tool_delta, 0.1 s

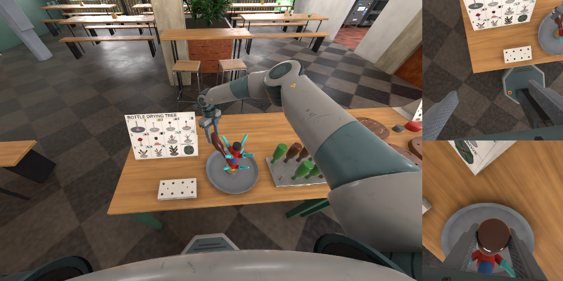R 14 631 540, 13 99 -11, 66 0 75, 52. L -384 96 288, 0 100 0, 100 0 7, 128. Base. Camera 819, 0 77 64, 100 0 0

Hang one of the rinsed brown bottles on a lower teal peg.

R500501501501501501516 L500500500500500500500 B500500500
